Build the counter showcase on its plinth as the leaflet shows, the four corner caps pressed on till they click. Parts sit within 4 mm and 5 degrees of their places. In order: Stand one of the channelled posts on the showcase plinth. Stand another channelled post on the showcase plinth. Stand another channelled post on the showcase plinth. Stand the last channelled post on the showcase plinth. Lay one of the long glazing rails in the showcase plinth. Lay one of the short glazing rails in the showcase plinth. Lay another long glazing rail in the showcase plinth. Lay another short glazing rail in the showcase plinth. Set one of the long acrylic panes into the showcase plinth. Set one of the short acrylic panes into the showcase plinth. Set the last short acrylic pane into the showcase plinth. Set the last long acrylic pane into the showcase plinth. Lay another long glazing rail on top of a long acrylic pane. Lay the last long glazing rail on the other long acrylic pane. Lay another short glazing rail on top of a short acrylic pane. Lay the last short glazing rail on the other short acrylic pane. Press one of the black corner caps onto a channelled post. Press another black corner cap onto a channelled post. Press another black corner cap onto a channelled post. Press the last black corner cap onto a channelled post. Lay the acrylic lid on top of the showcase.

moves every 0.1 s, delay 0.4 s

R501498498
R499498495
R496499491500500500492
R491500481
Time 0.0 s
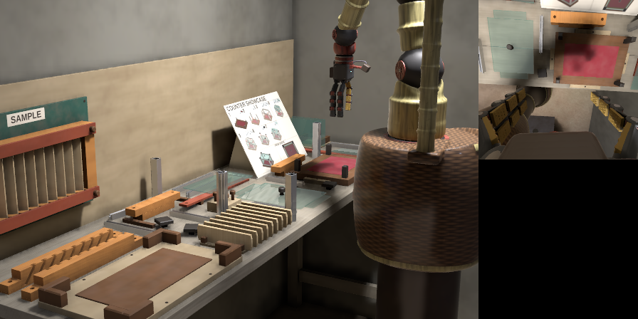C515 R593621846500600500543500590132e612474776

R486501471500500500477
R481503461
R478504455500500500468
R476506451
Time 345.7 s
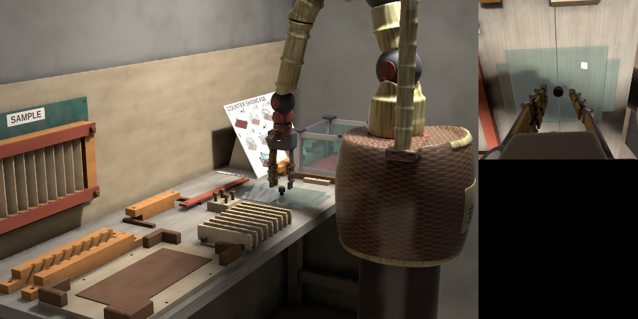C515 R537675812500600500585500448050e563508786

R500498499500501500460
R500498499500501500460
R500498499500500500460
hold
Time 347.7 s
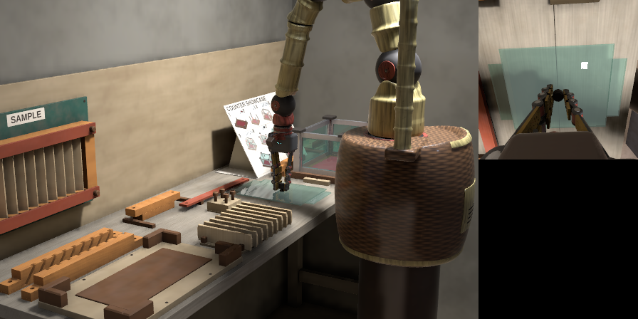C515 R537670812500600500586500448022e566503783

R505446516500482500500
R509448520500481499500
R513452524500481499500
R516456526500481500500
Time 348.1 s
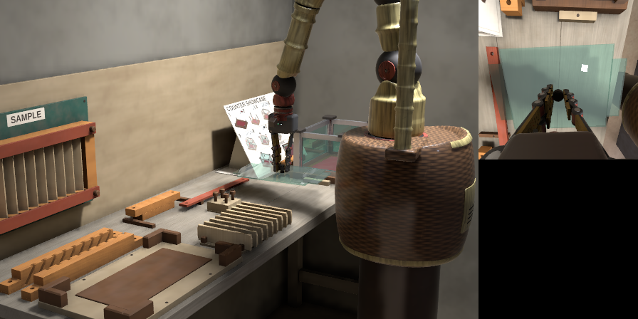C515 R538654815499600501592501460022e575490776

R520461528500480500500
R523466530500480499500
R527473532500481499500
R529478534500481499500
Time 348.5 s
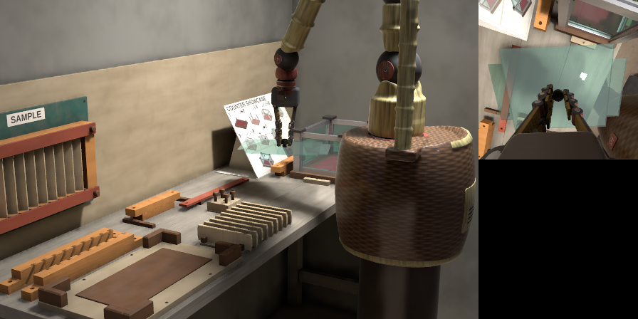C515 R542634823499600500599501486022e584480772

R532485535501480500500
R533489535501480500500
R534494535501481499500
R534497535501481499500
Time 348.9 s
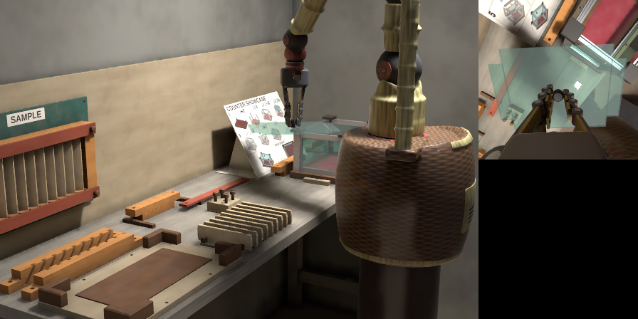C515 R551621836499600499599501514022e591477773

R534501536501481499500
R535503537501481500500
R535506538501481500500
R535509538501481499500
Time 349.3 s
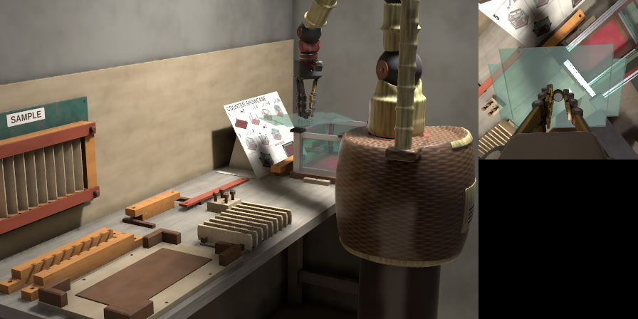C515 R565618850499600499591501541022e596478780

R534511539501481499500
R532512539501482499500
R529512536502485500500
R524512530502488500500
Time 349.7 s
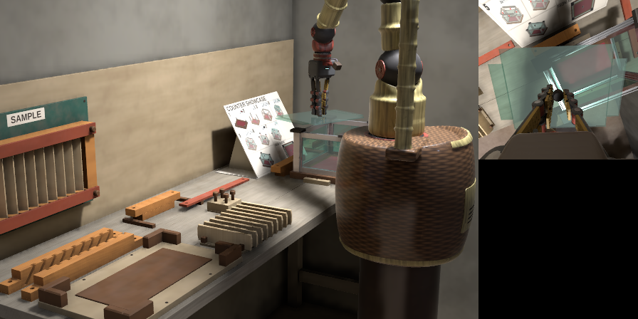C515 R581621868499600499574502568022e600483791

R517508521501491500500
R510504512501495499500
R505500505501498499500
hold
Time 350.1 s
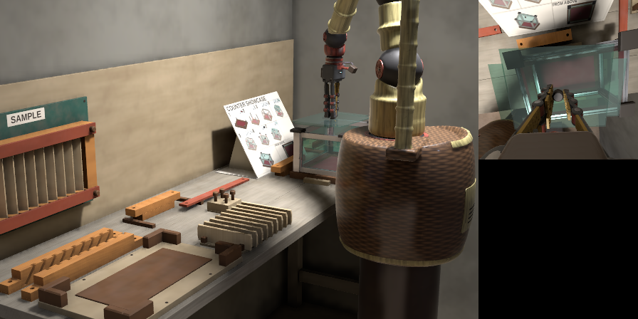C515 R592627882499600499558501581022e605491803

R500498498
hold
hold
hold
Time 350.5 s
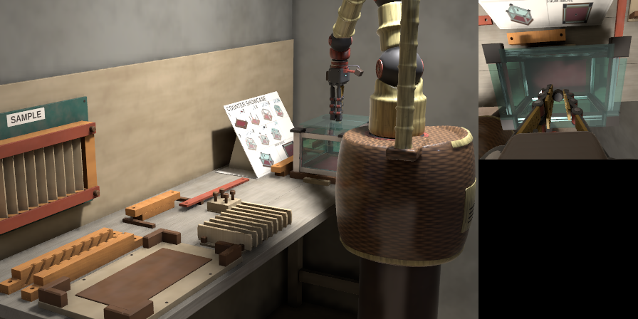C515 R595629887500600499552501585022e605493805

hold
Re500507497
hold
hold
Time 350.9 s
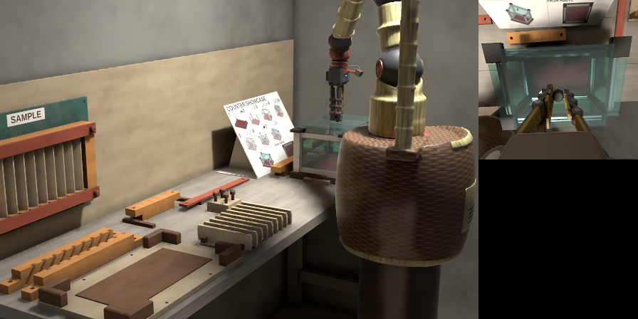C515 R595629887500600499553501585022e605493806

hold
hold
hold
hold
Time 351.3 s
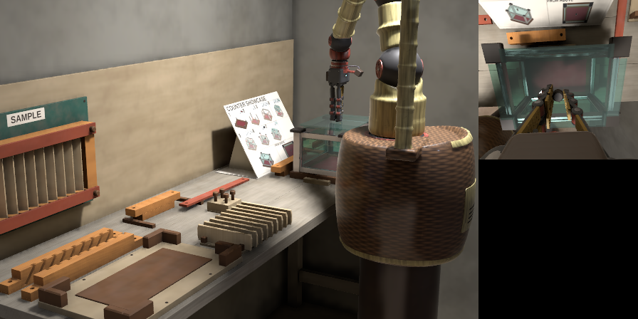C515 R595629887500600499553501585022e606494805

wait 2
R500500499
R500503499
R500505499
R500505499
R501505498
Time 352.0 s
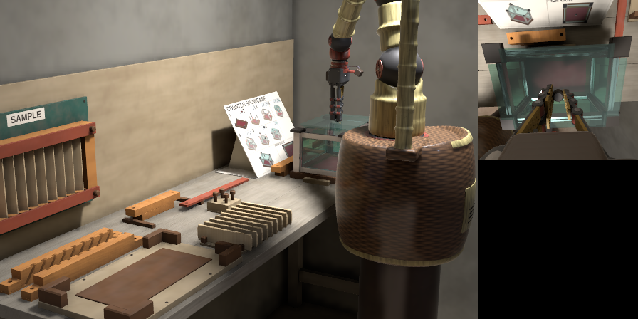C515 R595630887500600499553501585022e605494805

R501505498
R501503498
Re499506500
hold
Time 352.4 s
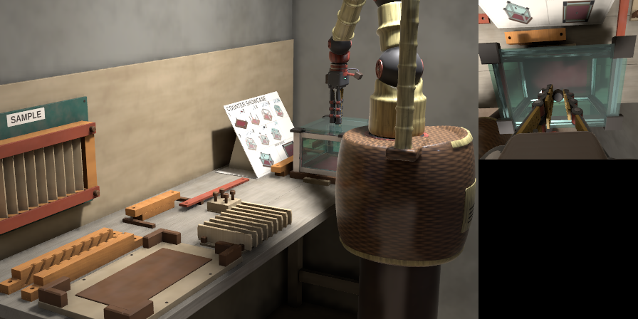C515 R595633887500600499553501585022e605496807

hold
R500499498500500500516
R500498498
hold
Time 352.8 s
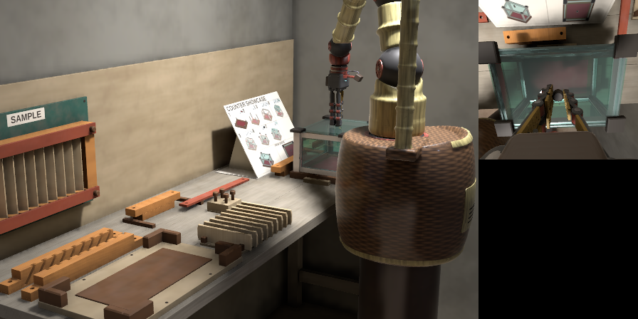C515 R595634887500600499553501585022e605497807

hold
hold
hold
hold
hold
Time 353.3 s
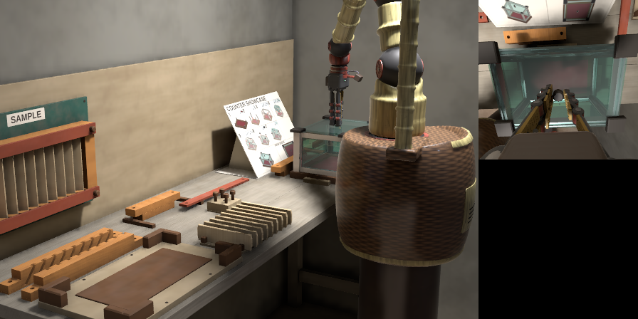C515 R595634887500600499553501585031e605497807

R501492499500500500504
R501485498501500500511
R501474497
R501466493500500501527
R502460488
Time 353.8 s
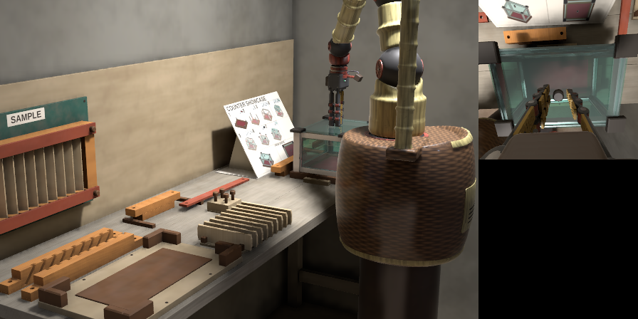C515 R595634887500600499553501585038e605496807

R504460481499499500530
R506461473
R506464468500500500521
R506468467
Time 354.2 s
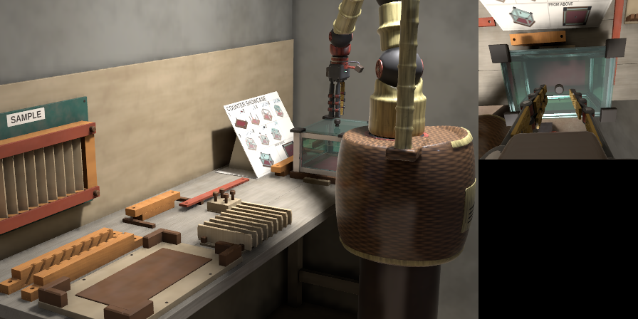C515 R595621885499600500553501585060e606489800

R506473470
R504481478
R503488487
R501494494
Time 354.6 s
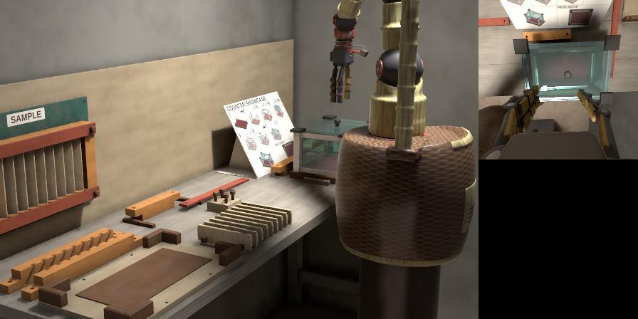C515 R598606872499600501552500585090e608479785

hold
hold
hold
hold
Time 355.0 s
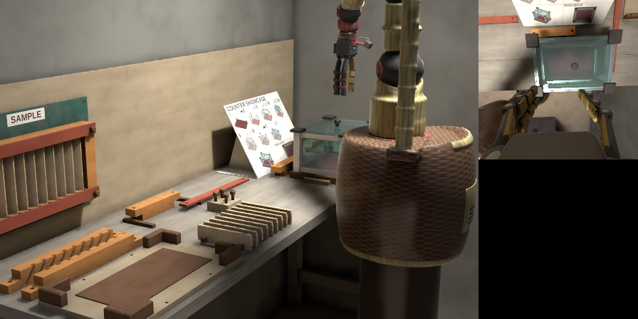C515 R599602867499600500552500585090e609475779

hold
R501498498
R501498498
hold
hold
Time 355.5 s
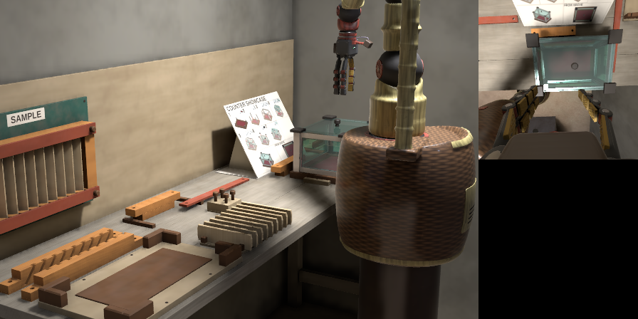C515 R598601867499600500552501585090e609475779

hold
hold
hold
hold
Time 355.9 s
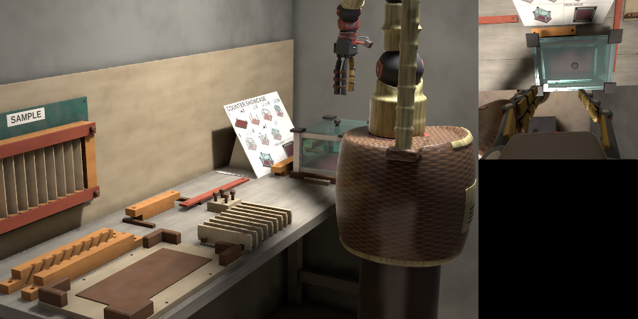C515 R599601867499600500552501585090e609475779

hold
hold
hold
hold
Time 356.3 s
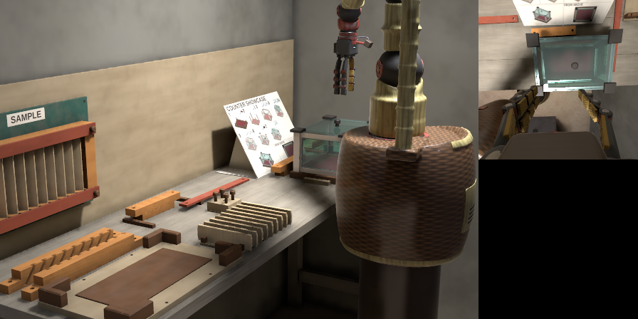C515 R599601867499600500552501585090e609475779

done
